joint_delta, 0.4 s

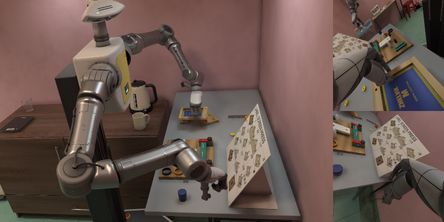R joints -9 69 -7 121 75 -51 -18, 464 -441 152, 0 0 -100, 74 67 0, 17, tips 16 27 122, 17 75 123, 7 47 80, -11 43 71. L joints 59 75 -94 122 102 -30 -57, 433 260 98, -1 0 -100, 11 99 0, 2, tips 17 -38 134, 17 -64 135, 7 -49 68, -11 -47 60. Torso joints 911. Base. Camera 399 -1259 922, -7 89 -45, 99 3 -11

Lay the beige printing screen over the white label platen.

R499501502502501500501500t501501500i500500500m500500500r500500500 L509396479571190514859498t504466484i507533483m500501500r500501500 T499
